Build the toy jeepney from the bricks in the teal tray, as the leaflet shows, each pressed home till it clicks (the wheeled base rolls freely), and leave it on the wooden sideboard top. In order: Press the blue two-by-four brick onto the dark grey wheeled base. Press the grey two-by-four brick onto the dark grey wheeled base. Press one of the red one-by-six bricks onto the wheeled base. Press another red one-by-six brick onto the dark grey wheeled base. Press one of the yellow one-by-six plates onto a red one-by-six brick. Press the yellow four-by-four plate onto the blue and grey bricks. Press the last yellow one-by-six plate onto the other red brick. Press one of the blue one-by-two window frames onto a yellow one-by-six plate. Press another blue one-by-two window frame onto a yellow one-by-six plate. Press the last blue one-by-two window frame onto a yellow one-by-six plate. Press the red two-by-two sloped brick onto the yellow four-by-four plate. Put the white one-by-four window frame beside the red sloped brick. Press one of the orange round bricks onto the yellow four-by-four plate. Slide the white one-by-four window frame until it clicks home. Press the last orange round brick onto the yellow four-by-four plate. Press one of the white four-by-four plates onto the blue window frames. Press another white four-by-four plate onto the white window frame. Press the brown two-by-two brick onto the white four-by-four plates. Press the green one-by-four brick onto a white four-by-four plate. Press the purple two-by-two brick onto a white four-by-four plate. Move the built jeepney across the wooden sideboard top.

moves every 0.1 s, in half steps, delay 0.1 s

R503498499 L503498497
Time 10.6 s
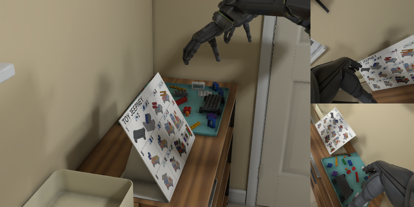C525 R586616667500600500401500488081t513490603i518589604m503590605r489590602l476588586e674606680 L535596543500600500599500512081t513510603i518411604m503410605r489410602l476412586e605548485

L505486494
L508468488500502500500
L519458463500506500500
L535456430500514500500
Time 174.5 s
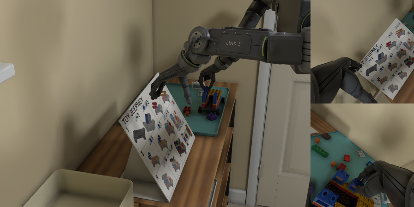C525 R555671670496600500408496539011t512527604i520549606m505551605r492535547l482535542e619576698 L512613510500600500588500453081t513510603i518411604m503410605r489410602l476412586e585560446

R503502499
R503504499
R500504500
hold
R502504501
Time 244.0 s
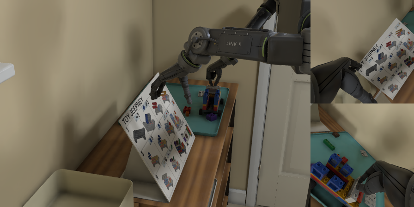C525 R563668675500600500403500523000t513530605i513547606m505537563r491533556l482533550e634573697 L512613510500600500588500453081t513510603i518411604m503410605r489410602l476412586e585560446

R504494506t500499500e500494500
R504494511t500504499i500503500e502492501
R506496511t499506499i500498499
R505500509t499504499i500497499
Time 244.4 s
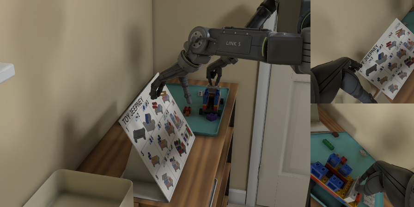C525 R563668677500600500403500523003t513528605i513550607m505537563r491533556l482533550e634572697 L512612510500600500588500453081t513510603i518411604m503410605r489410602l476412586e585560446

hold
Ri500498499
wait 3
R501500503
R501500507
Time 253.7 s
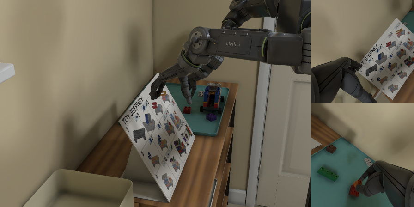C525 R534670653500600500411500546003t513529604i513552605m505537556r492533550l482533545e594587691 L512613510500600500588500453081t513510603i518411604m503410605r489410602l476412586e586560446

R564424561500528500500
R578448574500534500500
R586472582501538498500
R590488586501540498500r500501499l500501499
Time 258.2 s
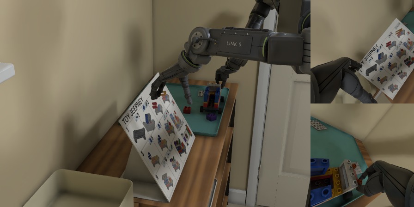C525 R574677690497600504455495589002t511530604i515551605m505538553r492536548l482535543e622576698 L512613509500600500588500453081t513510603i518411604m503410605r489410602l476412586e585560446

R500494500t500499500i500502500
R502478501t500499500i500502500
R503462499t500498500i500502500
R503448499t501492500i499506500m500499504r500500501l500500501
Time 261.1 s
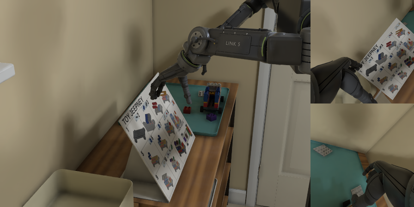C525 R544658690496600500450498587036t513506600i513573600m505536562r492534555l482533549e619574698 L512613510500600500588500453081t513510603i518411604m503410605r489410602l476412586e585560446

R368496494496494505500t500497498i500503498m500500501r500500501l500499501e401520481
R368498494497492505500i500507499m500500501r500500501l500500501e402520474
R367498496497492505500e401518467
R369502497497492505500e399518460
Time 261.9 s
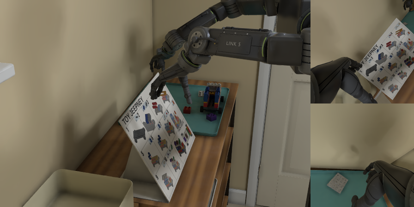C525 R497662689492599494443501582040t513503597i513576599m505536562r492534555l482533550e583582687 L512613510500600500588500453081t513510603i518411604m503410605r489410602l476412586e586560446

R441606499
R470614499500498504500
R489608499
R502588501
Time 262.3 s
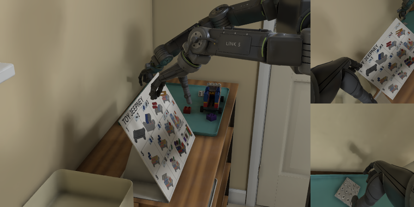C525 R486680689491599492441501581040t513503597i513576599m505536562r492534555l482533550e570594673 L512613510500600500588500453081t513510603i518411604m503410605r489410602l476412586e586560446

R506566501
R505538503
hold
hold
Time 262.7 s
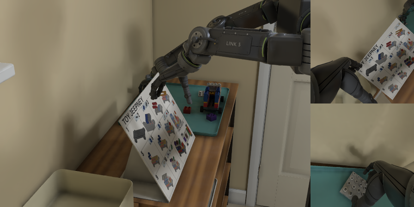C525 R486690689490599492441501581040t513503597i513576599m505536562r492534555l482533550e567604664 L512613510500600500588500453081t513510603i518411604m503410605r489410602l476412586e586560446

R504500500
hold
R504500500
R505508498500498500500
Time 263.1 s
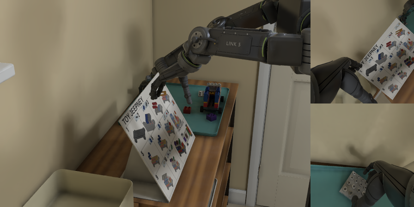C525 R486691689490599493441500581040t513503597i513576599m505536562r492534555l482533550e567605663 L512613510500600500588500453081t513510603i518411604m503410605r489410602l476412586e586560446

R507518494
R504522495500498500500
R503520497
R503512497
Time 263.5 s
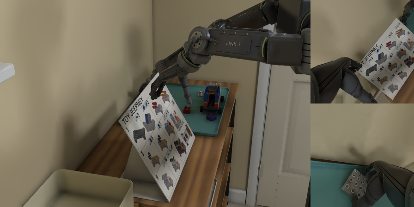C525 R487694688491599492440500580040t513503597i513576599m505536562r492534555l482533550e566607661 L512613510500600500588500453081t513510603i518411604m503410605r489410602l476412586e586560446

hold
R504502500
hold
Ri500499500
Rt500503500i500496500
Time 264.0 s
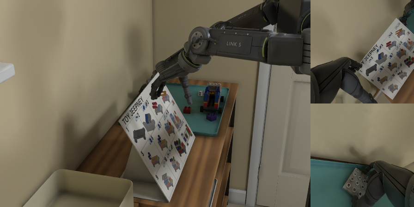C525 R487695688491599492440500580041t513503597i513577599m505536562r492534555l482533550e566609658 L512613509500600500588500453081t513510603i518411604m503410605r489410602l476412586e586560446

Rt500510500i500490500m500500498r500500499l501500499
Rt501516499i501483499m500500497r500500497l501500498
Rt500517498i501481498
Rt500515498i501483498m500500497l500500498
Rt500510499i501489499r500500498l500500498
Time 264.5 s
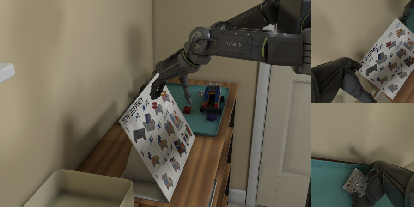C525 R487695688490599493440500580036t513506597i513574599m505536559r492534553l483533548e566609658 L512613509500600500588500453081t513510603i518411604m503410605r489410602l476412586e586560446

Rt500504500i501496500m500500497r500500498l500500498
hold
Rt500506500i501495500r500501499
Rt500507499i501494499l500501499
Rt500509499i501493499m500501500
hold
Rt500511499i501491499r499501499
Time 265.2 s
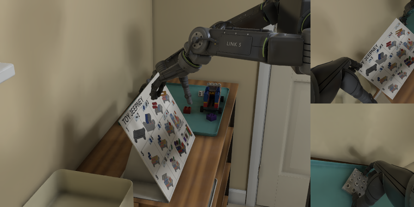C525 R487695688490599493440500580036t514506596i513572597m505537556r492535550l482534545e565609658 L512613509500600500588500453081t513510603i518411604m503410605r489410602l476412586e586560446

Ri501490499m500500499l500500499
Rt500513499i501489499r500501498
Rt500512499m500500498l500500498
Rt499510499i500491499r500501498
R503498499t499509499i500493499m500501498l500501499
R504490500t499508499
R504480500t500507499i501494500e503474528
R504474500t501506500i501495500
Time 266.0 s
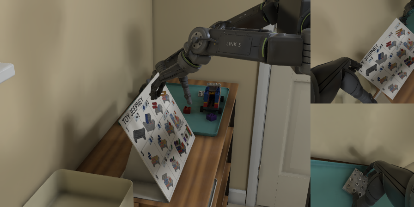C525 R487694688490599493440500580036t513506596i513572597m505538553r492536547l482535543e566608659 L512613509500600500588500453081t513510603i518411604m503410605r489410602l476412586e586560446

R507480499
R505488498t500505500
hold
hold
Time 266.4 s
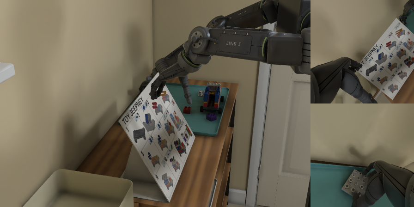C525 R487691688490599493440500580036t513507596i513572597m505538553r492536547l482535543e566604663 L512612510500600500588500453081t513510603i518411604m503410605r489410602l476412586e586560446

hold
Rt500508499i500491499m500499501
R503494499t501511498i501488498
R504480500
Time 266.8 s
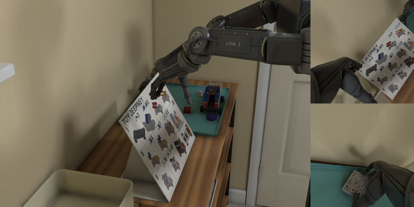C525 R487691688491599493440500580036t513507596i513572597m505538553r492536547l482535543e566604663 L512613510500600500588500453081t513510603i518411604m503410605r489410602l476412586e586560446

R504458500500498500500i501488498m500500499
R504428500t500511499
R508404497500496500500
R518388495499494502500
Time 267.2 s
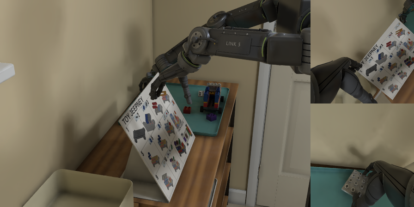C525 R487685688491599493439500579036t514507595i513572597m505537553r492536547l482535543e568599669 L512613510500600500588500453081t513510603i518411604m503410605r489410602l476412586e586560446

R534384489497490501500e551422576
R559396481497484501500e572428577
R583416472495478502500e589440574
R604444466495472502500e603456568
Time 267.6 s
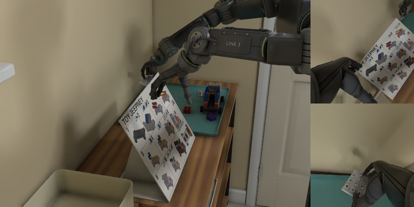C525 R492666686490599492435499576035t513507596i513572597m505537553r492536547l482535543e578586683 L512613510500600500588500453081t513510603i518411604m503410605r489410602l476412586e586560446

R614468463495470502500e602466556
R620486461495468502500
R622496460493468501500
R622500460493468501500
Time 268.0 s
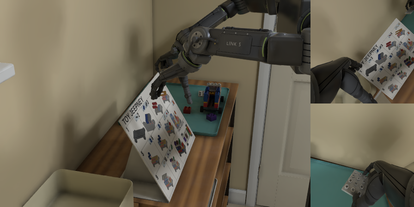C525 R510658680489599489423499564035t513507596i513572597m505537553r492536547l482535543e596579693 L512613510500600500588500453081t513510603i518411604m503410605r489410602l476412586e586560446

R622500460493468501500
R622500460493466501500
R622502460493466501500
R622506460493468501500
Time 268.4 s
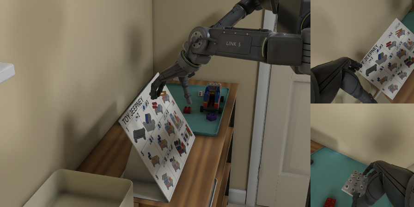C525 R531658673490598483412499548036t513507596i513572597m505537553r492536547l482535543e614576698 L512613510500600500588500453081t513510603i518411604m503410605r489410602l476412586e586560446

R620512461493468501500
R607522464493472501500
R591532470494476499500
R560540479496484500500
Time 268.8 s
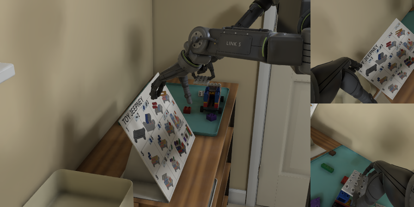C525 R552659665493597479405499530036t513507596i513572597m505537553r492536547l482535543e629571698 L512613510500600500588500453081t513510603i518411604m503410605r489410602l476412586e585560446

R534540489498490499500
R513528495
hold
hold
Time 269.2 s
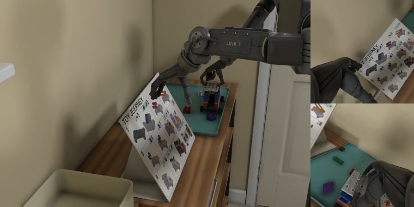C525 R560666663494597477403500523036t513507596i513572597m505537553r492536547l482535543e630572698 L512613510500600500588500453081t513510603i518411604m503410605r489410602l476412586e585560446

hold
R504502500495500502500
R504504502489498504500
R504506506484498506500
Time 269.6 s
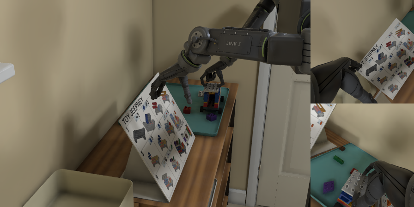C525 R560666663494597476403500523036t513507596i513572597m505537553r492536547l482535543e630572698 L512613510500600500588500453081t513510603i518411604m503410605r489410602l476412586e585560446

R506508507482498505500
R506508505484498506500
R507506503488498503500
R506504501
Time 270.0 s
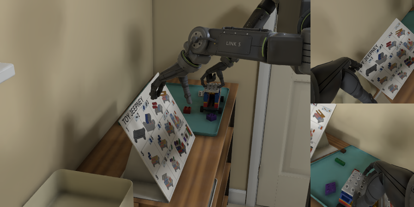C525 R560668663492594466402499521036t513507596i513572597m505537553r492536547l482535543e631572697 L512613510500600500588500453081t513510603i518411604m503410605r489410602l476412586e585560446

R504504500
R503506499e493500501
Re488500501
R502504501
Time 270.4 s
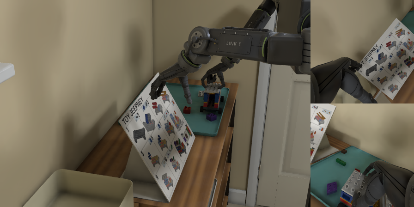C525 R561669663491593463402499521036t513507596i513572597m505537553r492536547l482535543e631573697 L512613510500600500588500453081t513510603i518411604m503410605r489410602l476412586e585560446

R503504499
hold
R503504499
hold
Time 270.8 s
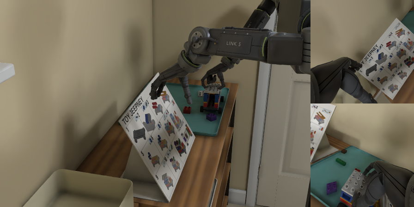C525 R561669663491593464402499521036t513507596i513572597m505537553r492536547l482535543e630573698 L512613510500600500588500453081t513510603i518411604m503410605r489410602l476412586e585560446

hold
hold
hold
hold
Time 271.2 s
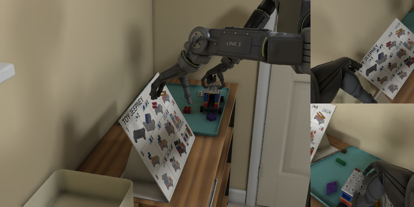C525 R561669663491593464402499521036t514507596i513572597m505537553r492536547l482535543e630573698 L512613509500600500588500453081t513510603i518411604m503410605r489410602l476412586e585560446

R503500499
R503496499
hold
R500496500
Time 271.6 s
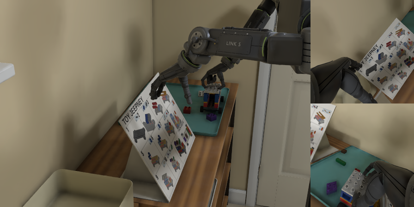C525 R561669663491593464402499521036t514506596i513572597m505537553r492536547l482535543e631573698 L512613510500600500588500453081t513510603i518411604m503410605r489410602l476412586e585560446

R500498500498500499500
R500500500
R503502499
R503504499
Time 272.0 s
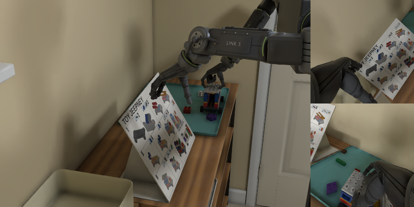C525 R561669663491592463402499521036t514506596i513572597m505537553r492536547l482535543e631573698 L512613510500600500588500453081t513510603i518411604m503410605r489410602l476412586e585560446

R503504499
R503504499
R503504499
hold
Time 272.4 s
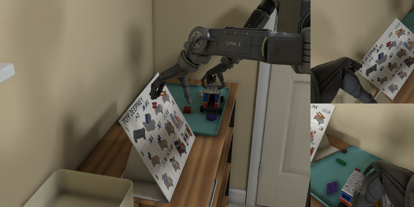C525 R561669663491592463402499521036t513507596i513572597m505537553r492536547l482535543e630573698 L512613510500600500588500453081t513510603i518411604m503410605r489410602l476412586e585560446

hold
hold
R502504501t500514499i501485498
R502506501
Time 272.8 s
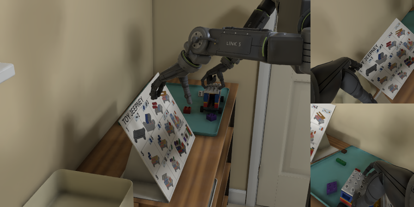C525 R561669663491592463402499521036t514507595i513572597m505537553r492536547l482535543e630573698 L512613509500600500588500453081t513510603i518411604m503410605r489410602l476412586e585560446

R503510499t500515498i501484497e485500504
R503512499e479502503
R503516499i501485497
R502516501
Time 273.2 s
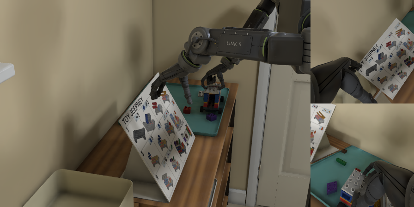C525 R561670663491592463402499521036t514506595i514572597m505537553r492536547l482535543e629573698 L512613509500600500588500453081t513510603i518411604m503410605r489410602l476412586e585560446

R502520501
R502522501
R502522501
R502524501
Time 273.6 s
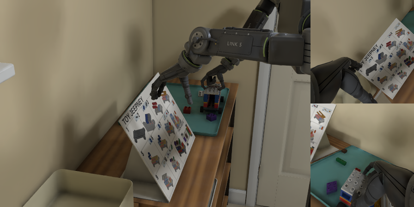C525 R561671663491592463402498521036t515506594i515573595m505537553r492536547l482535543e628573698 L512613509500600500588500453081t513510603i518411604m503410605r489410602l476412586e585560446

R502524501
hold
hold
hold
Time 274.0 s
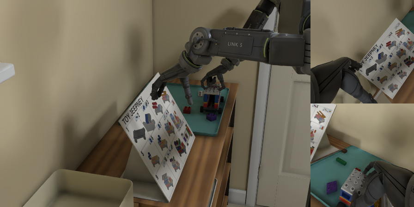C525 R561671663490592463402498521036t516506594i515573595m505537553r492536547l482535543e627573698 L512613509500600500588500453081t513510603i518411604m503410605r489410602l476412586e585560446

R502508501t499508500i499492500
R502494501t500501500i500500501
R502490501t500499501i500501501
R502484501t500498503i500502503
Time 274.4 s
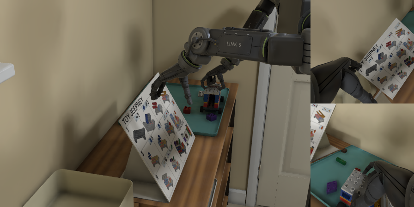C525 R561671663491592463402499521036t516506594i515573595m505537553r492536547l482535543e628573698 L512613510500600500588500453081t513510603i518411604m503410605r489410602l476412586e585560446

R503472499t500497503i500503503
R505462504503500499500m500500502r500500501l500500501
R501458536507498499500t499499501i499501501m500500505r500499503l500498502
R498462572512496497500t498500500i498500500r500498505l501498505
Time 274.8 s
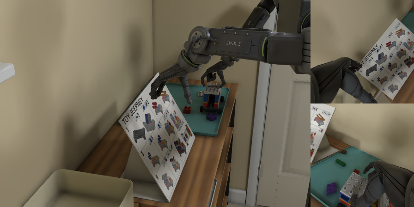C525 R561666664492593464402500521041t516503597i515576598m505537554r492536548l481535544e631571698 L512612510500600500588500453081t513510603i518411604m503410605r489410602l476412586e585560446

R494472603515494496500t498500500m500500505r500499504l500499503
R495484616517494497500t498500500m500500505
R495496621519494498500m500499504r500500502l500500501
R495508619521494498500
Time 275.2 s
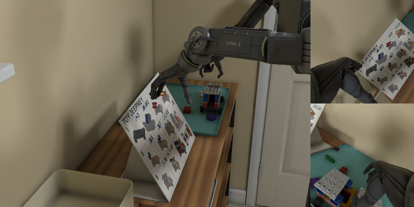C525 R560662682495596472402500517040t513503597i513576598m505537561r492535552l481534547e633564697 L512612510500600500588500453081t513510603i518411604m503410605r489410602l476412586e585560446

R495528615519496498500m500500501r500500502l500500501
R496548604517496497500l500500501
R498568581514496498500r500499501
R501582555512496499500l501500501
